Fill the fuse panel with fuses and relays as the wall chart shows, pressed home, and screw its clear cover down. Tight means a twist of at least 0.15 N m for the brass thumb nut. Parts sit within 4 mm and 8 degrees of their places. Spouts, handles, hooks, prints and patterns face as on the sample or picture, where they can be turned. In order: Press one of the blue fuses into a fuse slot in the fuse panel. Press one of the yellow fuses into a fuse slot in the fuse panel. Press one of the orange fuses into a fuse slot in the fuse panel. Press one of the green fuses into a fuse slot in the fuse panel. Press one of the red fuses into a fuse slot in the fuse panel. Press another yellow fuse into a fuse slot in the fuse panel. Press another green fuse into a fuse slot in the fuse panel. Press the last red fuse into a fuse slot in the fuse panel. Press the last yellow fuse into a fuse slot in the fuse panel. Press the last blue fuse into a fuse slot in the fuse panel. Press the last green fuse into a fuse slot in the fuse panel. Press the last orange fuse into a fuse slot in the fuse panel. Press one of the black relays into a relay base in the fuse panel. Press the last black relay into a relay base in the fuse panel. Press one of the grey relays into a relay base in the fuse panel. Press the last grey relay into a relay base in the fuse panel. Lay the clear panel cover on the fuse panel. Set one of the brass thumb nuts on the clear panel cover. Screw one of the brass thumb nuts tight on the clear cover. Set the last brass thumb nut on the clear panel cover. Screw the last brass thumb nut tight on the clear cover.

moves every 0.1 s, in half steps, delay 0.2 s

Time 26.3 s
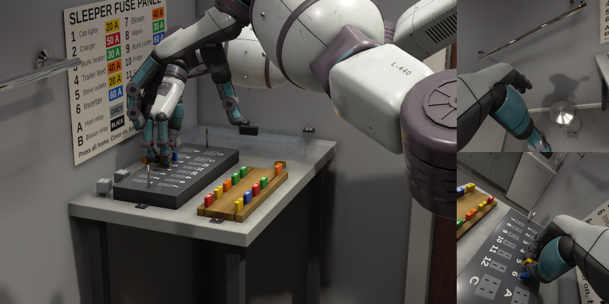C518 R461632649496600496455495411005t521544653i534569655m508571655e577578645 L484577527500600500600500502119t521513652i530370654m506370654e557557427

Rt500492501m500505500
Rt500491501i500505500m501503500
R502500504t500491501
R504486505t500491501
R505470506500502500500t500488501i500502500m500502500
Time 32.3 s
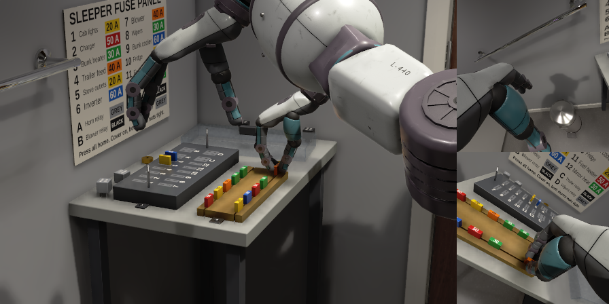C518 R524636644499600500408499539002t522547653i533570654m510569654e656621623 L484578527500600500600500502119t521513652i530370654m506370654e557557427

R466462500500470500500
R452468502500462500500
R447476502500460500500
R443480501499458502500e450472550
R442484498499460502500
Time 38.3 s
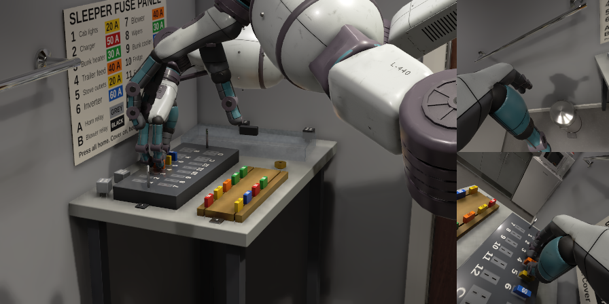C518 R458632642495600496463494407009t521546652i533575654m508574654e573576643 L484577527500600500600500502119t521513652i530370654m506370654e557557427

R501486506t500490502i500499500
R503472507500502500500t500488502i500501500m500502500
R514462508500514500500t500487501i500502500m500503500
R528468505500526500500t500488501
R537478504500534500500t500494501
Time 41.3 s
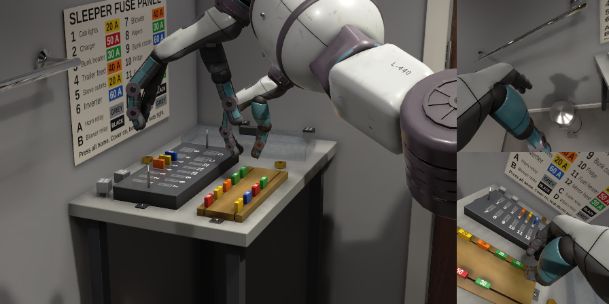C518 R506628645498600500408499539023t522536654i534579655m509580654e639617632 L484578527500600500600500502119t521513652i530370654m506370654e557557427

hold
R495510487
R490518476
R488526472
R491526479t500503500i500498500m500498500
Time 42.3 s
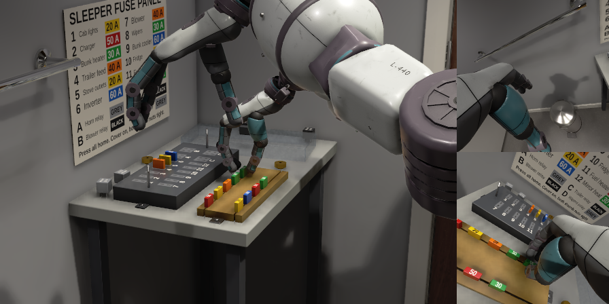C518 R504635640499600500408499539015t522541653i533577654m509577654e639618628 L484578527500600500600500502119t521513652i530370654m506370654e557557427

R500500500498500499500t500502500i500499500m500499500
Rt501509498i499495499m500496499
Rt500501500i500499500m500498500
Rt499501501i500497501m500497501
Rt500502500i500499500m500499500
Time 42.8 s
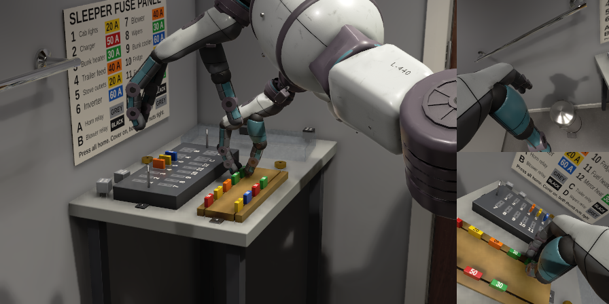C518 R504636640499600500408499539008t522545652i533573654m509575654e638618628 L484578527500600500600500502119t521513652i530370654m506370654e557557427

Rt501514496i499493498m500494498
Rt502523491i498490496m499490495
Ri498490496
Rt502521492i498488496m499489495
hold
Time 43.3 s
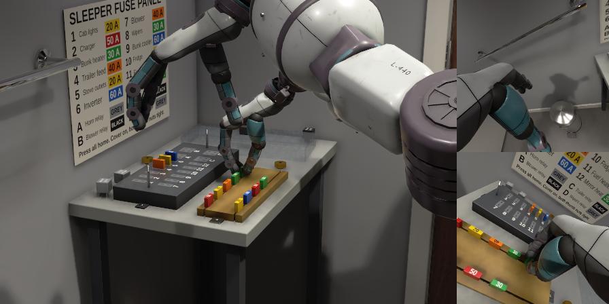C518 R504636640499600500408499539003t522548652i533572654m508572654e638618628 L484578527500600500600500502119t521513652i530370654m506370654e557557427

hold
hold
R500484500
R496468499500496500500
R486458500502484501500
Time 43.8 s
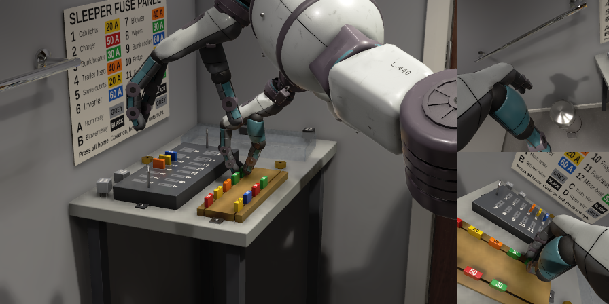C518 R504636640499600500408499539003t522548652i533571654m508571653e638618628 L484578527500600500600500502119t521513652i530370654m506370654e557557427

R477464498502470501500
R468470500500462503500
R463476500499460504500
R461480499499458504500
R458484497498458503500
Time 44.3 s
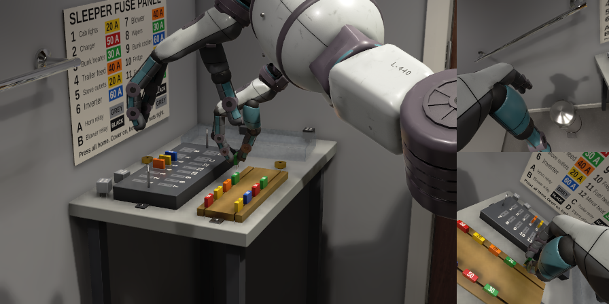C518 R500628640498600501403498523003t522548652i533571654m508571653e634614635 L484578527500600500600500502119t521513652i530370654m506370654e557557427

R455486497498460503500
R455488497498460503500
R455490497498460503500
R454492499498460503500e453472521
R454494499498460503500
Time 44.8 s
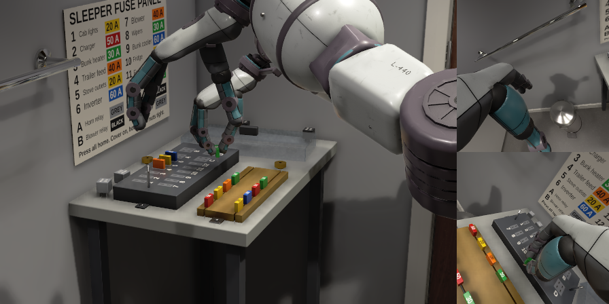C518 R490623639496600500401496487003t522548652i533571654m508571653e625607646 L484578527500600500600500502119t521513652i530370654m506370654e557557427

R454496496498460503500
R454496499497460505500
R454496499497460505500
R454498499498460503500
R454498496498460503500
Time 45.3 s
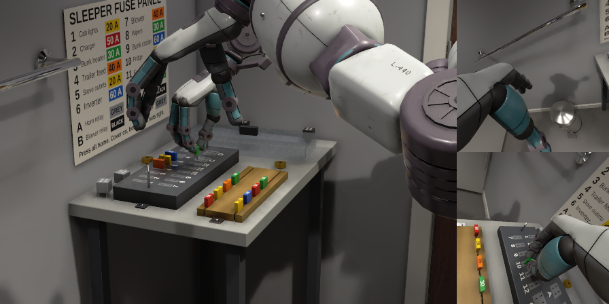C518 R478622638494600497412493454003t522548652i533571654m508571653e612599650 L484578527500600500600500502119t521513652i530370654m506370654e557557427

R454500499498460503500
R455500497496460502500
R455502497497460500500
R454504496499462502500
R455510497499462502500
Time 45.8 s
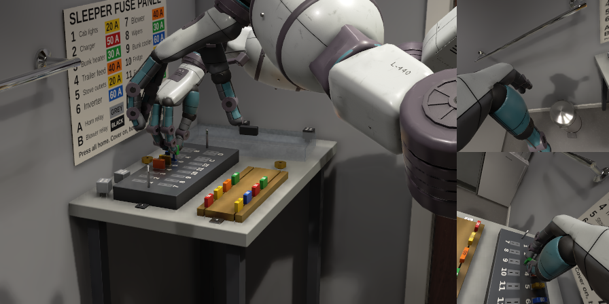C518 R466622638493599492434490426003t522548652i533571654m508571653e594589650 L484578527500600500600500502119t521513652i530370654m506370654e557557427

R461514499499464502500
R473520500499474502500m500491496
R486526500500488500500
R497520500
R500506500
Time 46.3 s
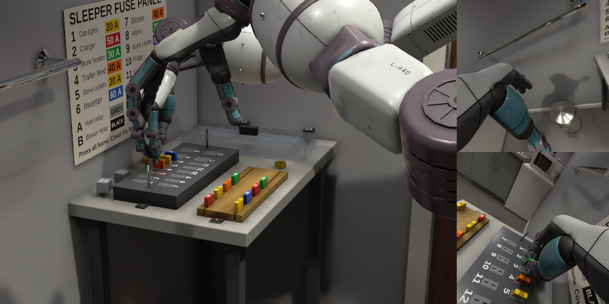C518 R456625637494599489460487409003t522548652i533571654m509571654e574576643 L483578527500600500600500502119t521513652i530370654m506370654e557557427

hold
hold
hold
hold
R500504500502502501500
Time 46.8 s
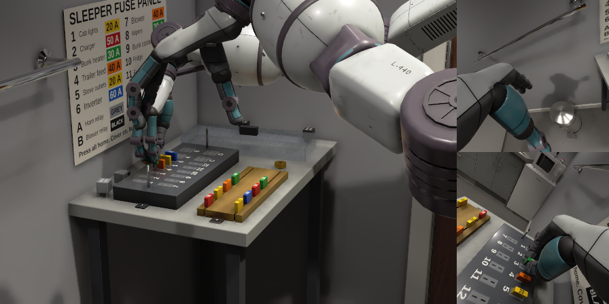C518 R456627637495599489461488409003t522548652i533571654m509571654e573575643 L484578527500600500600500502119t521513652i530370654m506370654e557557427

R501508498502504501500
R501510498
R500508500
R499512502
R500516500
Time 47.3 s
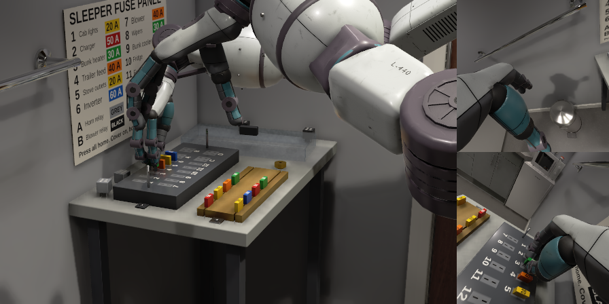C518 R456629636494599490459488410003t522548652i533571654m509571654e574577642 L484578527500600500600500502119t521513652i530370654m506370654e557557427

R500512500500502500500
hold
hold
hold
R498510499t503526489i498487495m499488495
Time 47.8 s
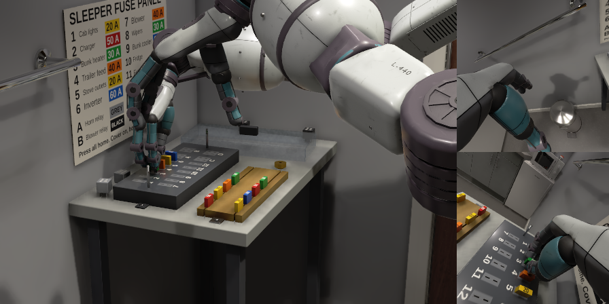C518 R456630637494599490458488410003t522548652i533571654m509572654e574577642 L484578527500600500600500502119t521513652i530370654m506370654e557557427

R498518499t503527488i498486494m499487494
R498526499t503528488i497485494
R500528500m498486494
R500524500
hold
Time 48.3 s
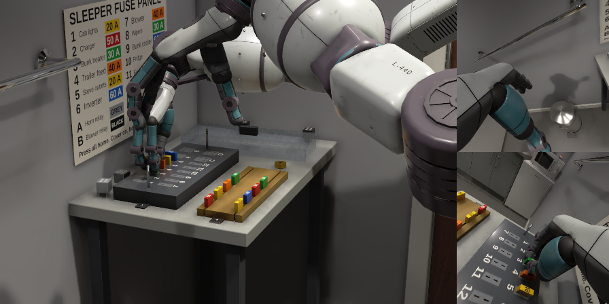C518 R456632636494599490458488410002t522549652i534571654m510572654e573577641 L484578527500600500600500502119t521513652i530370654m506370654e557557427

hold
hold
hold
R500512500t504526489i498486495m500487494
R500504500t503519493i499490497m500490496
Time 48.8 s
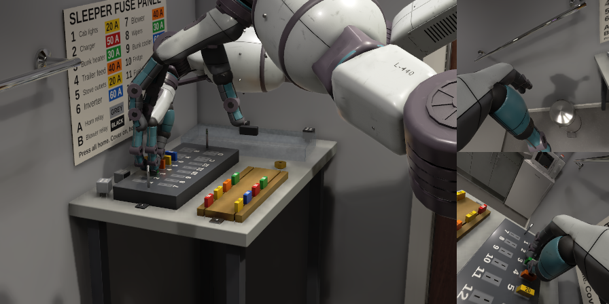C518 R456632636494599490458488410002t521549652i533571654m508572654e573577641 L484578527500600500600500502119t521513652i530370654m506370654e557557427

R498502499t501507498i500496499m500496499
R500502500t499500500i499500500m499500500
Rt499500500i499501500m499501500
Rt500499500
Ri500501499m500501499
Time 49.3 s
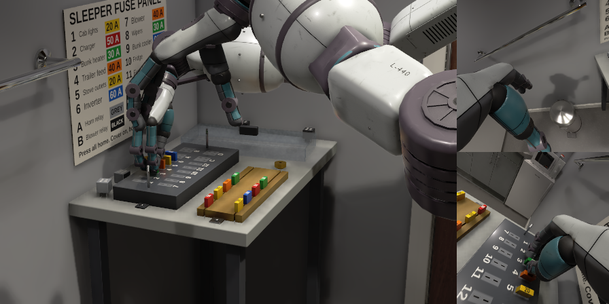C518 R456632636494599490458489410004t522548652i533571655m509572654e574578642 L484578527500600500600500502119t521513652i530370654m506370654e557557427

Rt500497499i500503499m500503499
Rt500496500i500504500m500503500
Rt500495499i500502500
Rt500495500m500500501
R502500504m500499500
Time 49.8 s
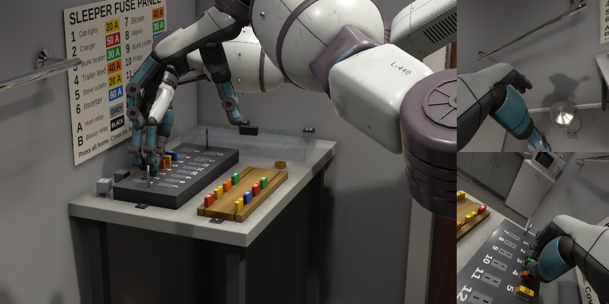C518 R456632636494599490458489410008t521547652i533575654m508576654e574577642 L484577527500600500600500502119t521513652i530370654m506370654e557557427

R502486504t500495501
R507468505499502502500t500492501i500502501m500502500
R520460500500514500500t500489501i501503500m500503500
R536468491501528498500t500491501i501503500
R549482483501538498500t500498501i501502500m501502500
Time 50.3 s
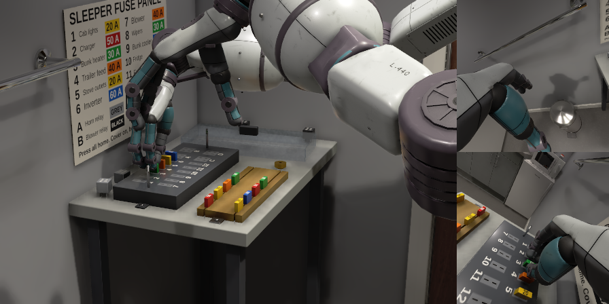C518 R456629636494599490458489410014t521542652i533576654m508576654e575578643 L483578527500600500600500502119t521513652i530370654m506370654e557557427

R552484483501542498500t500502501
R554490480501542498500
R556492481501542498500
R556496481501540498500e584548503
R556498481500540497500
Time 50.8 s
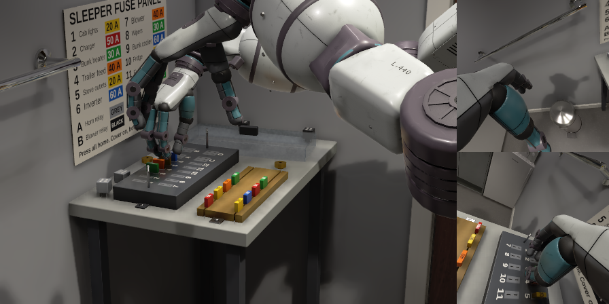C518 R467623633493600494432491427022t521536653i534579654m509579654e595591649 L484577527500600500600500502119t521513652i530370654m506370654e557557427

R554500480500540497500
R554500482501542498500
R554502482502542497500
R556504481501540496500
R554504480501540496500
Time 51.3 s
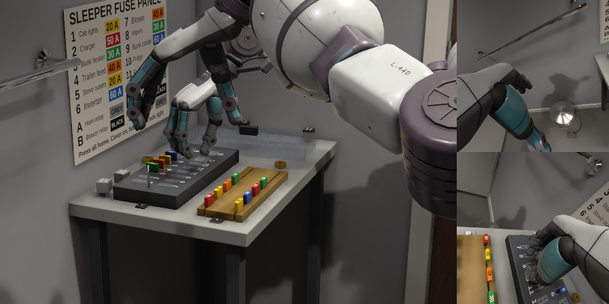C518 R481622628493600497411492456022t521537653i534579654m509579654e615601649 L484577527500600500600500502119t521513652i530370654m506370654e557557427

R554506480501540496500e551538460
R553506481501542496500
R553508481501542496500
R553510481501540496500
R552512483501540496500
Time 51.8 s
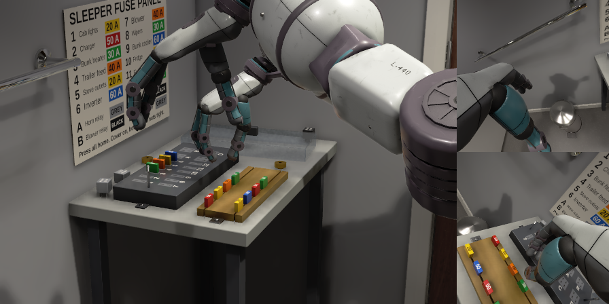C518 R495623624495600499401495491022t521537653i534579654m509579654e629610641 L484578527500600500600500502119t521513652i530370654m506370654e557557427

R552516483501540496500
R550520482501540496500
R543520484501536496500
R533518489501528496500
R517514493502516497500
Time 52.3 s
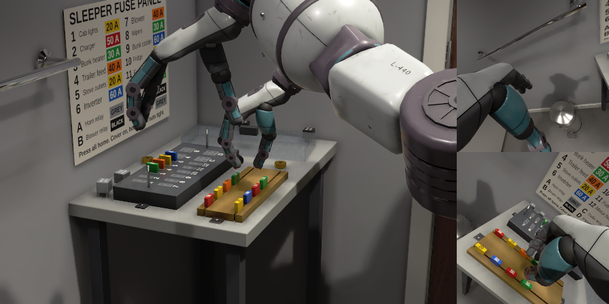C518 R508626620498600499404498526022t521537653i534579654m509579654e639618628 L484578527500600500600500502119t521513652i530370654m506370654e557557427

R507508497501506498500
hold
hold
hold
R493510485
